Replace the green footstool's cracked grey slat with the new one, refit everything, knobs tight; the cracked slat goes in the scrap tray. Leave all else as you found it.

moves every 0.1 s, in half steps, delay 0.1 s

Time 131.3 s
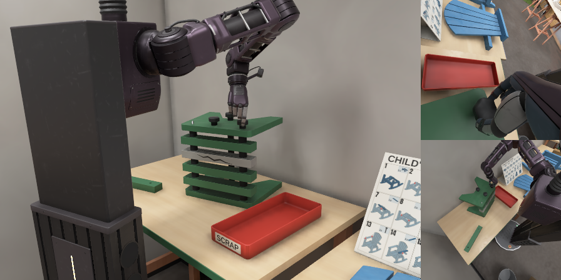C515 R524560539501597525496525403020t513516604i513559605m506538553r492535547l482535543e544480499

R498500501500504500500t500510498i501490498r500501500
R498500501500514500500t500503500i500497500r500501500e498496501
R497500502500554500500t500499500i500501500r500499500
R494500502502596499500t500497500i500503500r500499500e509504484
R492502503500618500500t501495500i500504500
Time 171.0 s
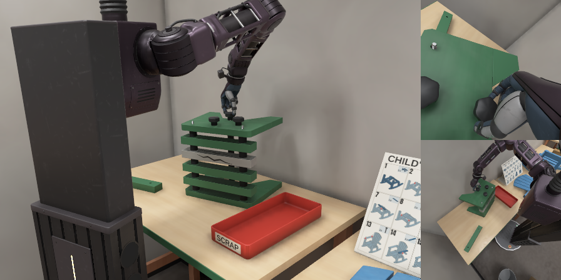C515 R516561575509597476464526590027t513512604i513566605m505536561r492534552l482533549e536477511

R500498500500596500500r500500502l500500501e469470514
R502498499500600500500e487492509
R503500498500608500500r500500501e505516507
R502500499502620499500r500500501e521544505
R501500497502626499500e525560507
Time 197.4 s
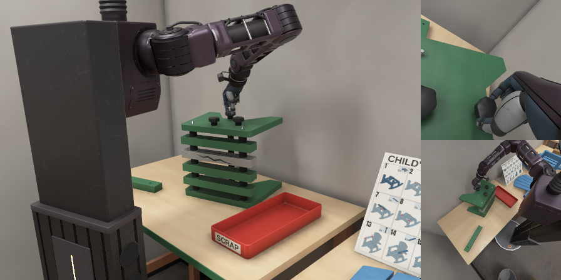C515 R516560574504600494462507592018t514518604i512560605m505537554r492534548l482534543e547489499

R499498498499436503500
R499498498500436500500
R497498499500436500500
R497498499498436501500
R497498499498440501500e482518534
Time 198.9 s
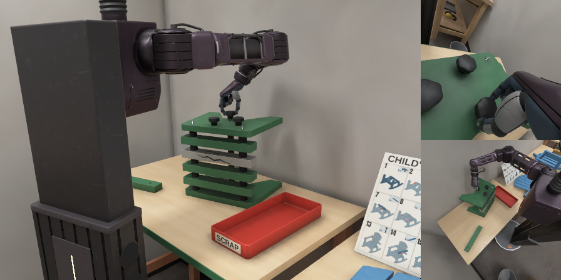C515 R516560574507600499401507510019t513518604i512560605m505538553r491535547l482535543e542504510

R497498499500516500500e509504489
hold
hold
hold
hold
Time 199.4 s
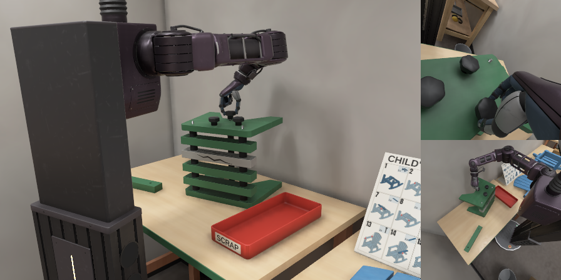C515 R516560574507600499401507508018t510518604i512560605m505538553r491535547l482535543e541503511

R497498499
R497498499502502499500t501507499i501492498
R497496499502506499500t500501500i500499500
R498496501500528500500t500498500i500502500
R499498503500568500500t500496500i500504500
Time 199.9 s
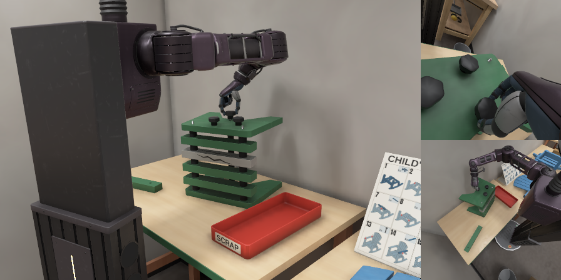C515 R516560574507600500401507510019t511517604i512560605m505538553r491535547l482535543e542503510

R498498501499598498500t500495500i500504500
R497498499502610499500t500497500e527452447
R496498501503606501500
R496498501501594502500e497422485
R496498501499582503500t501499500i500501500m500499503r500500501l500499501e489432498
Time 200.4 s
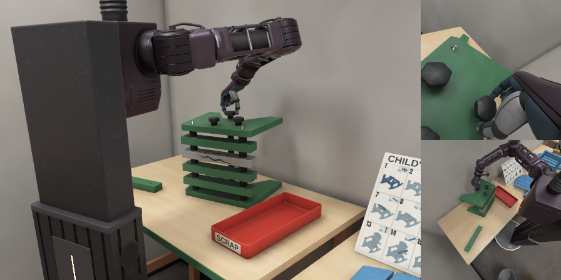C515 R516559574506600495436508577026t511513604i512566605m505538553r491535547l482535543e547495500

R497498499501566502500m500499506r500499503l500499503e491460501
R497498499501538502500t501499500m500498506l500499505
Rt501500500m500500506r500499505
Rm500500504
Rr500500504l500500501
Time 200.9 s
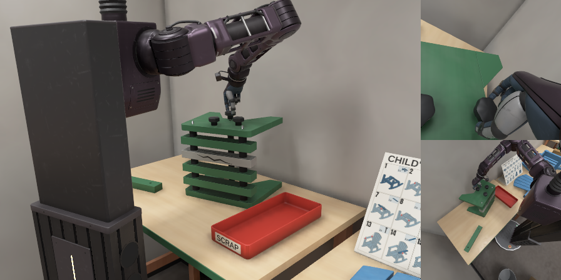C515 R516559574501600493476507597027t512512604i512566605m505536559r491534551l482533547e546486499

Rt501504500i501496500r500500503l501499503
R496500501t501505500i501495500m500500501
R496500501500498500500i500495500
R497500499500494500500t500504500i500495500
R497500499499490498500t500499500i500498500
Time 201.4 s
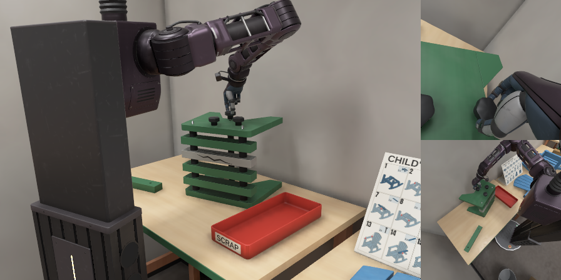C515 R516559574501600493476507597021t513516604i513562605m505537562r491534556l482532550e546486500

R497500499499474498500t500504499i500496499m500500499r500500499l500500499
R497500499500454500500t501509499i501491498m500500497r500500497l500500498
R497500499500440500500t501513498i502488497l501500498
R496498498500438500500m500500497l501500498
R496498498502456499500t499513497i501487497m500500497r500500498l501501498
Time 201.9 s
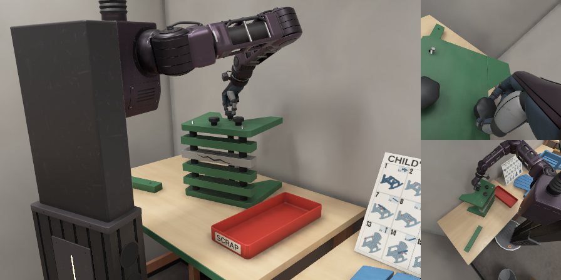C515 R516559574504600493449508586018t514518604i513560605m506537560r491534553l482532549e547491499

Ri501487497r500500498
R497498499500494500500m500500497r500500498l500500498
Rr500500498l500500498
R497500499500500500500
R497500499502494499500t501512498m500500498r500500498l500500498
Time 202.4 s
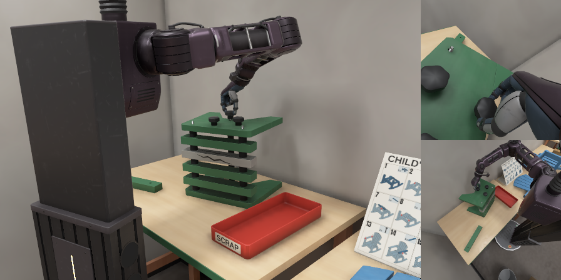C515 R516559574505600495433507574017t512518604i512560605m506537556r492534551l482533546e547496500

R497496499502474499500
R497494499500458500500
R496494501500450500500m500501499r500501499l500501499
R496494501500450500500e487512526
R497494499500452500500
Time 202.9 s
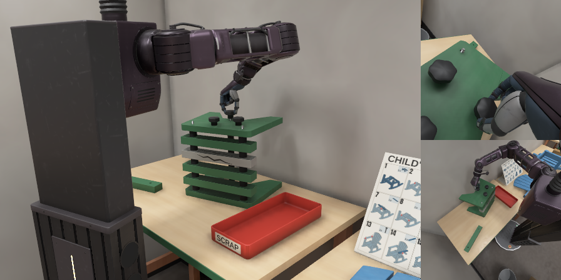C515 R516559574506600496417507556018t512518604i513560605m506537554r492534549l482533544e546499502

R496494498500460500500
R496496498500476500500t501513497m500500499r500501499l500501499
hold
hold
R519484499499536498500
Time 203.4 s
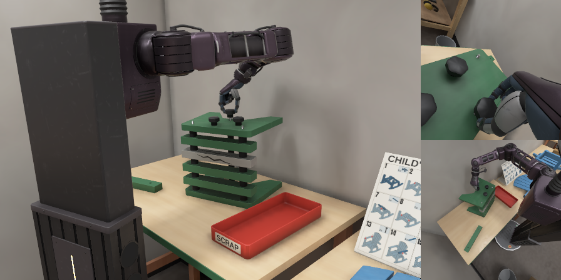C515 R516558574506600498405506531018t512518604i513560605m506538553r492535547l482535543e544501506

R540472499499572498500
R558472496500598500500e529454436
R564482494500608500500
R567490495500614500500
R565498496500614500500
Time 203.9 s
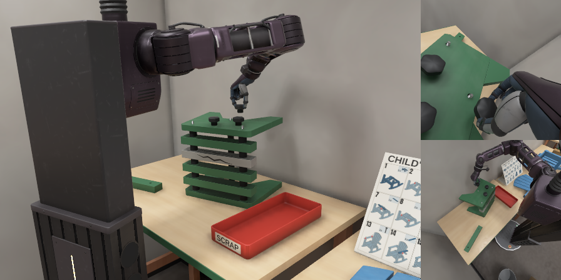C515 R527553574504600494440508580018t512518604i513560605m506538552r492535547l482535542e549493496

R561504497500612500500e499462481
R558510496500610500500e500488493
R557518497500606500500e501510504
R557524497500604500500e497514517
R540528499500580500500e493510525
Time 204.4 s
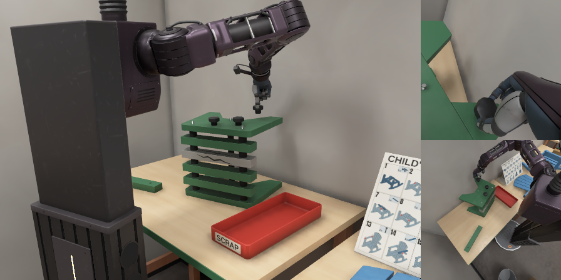C515 R542555573497600493531508595018t512518604i513560605m506538552r492535547l482535542e550487491

R522526500502546499500
R506518498501520497500
hold
hold
hold
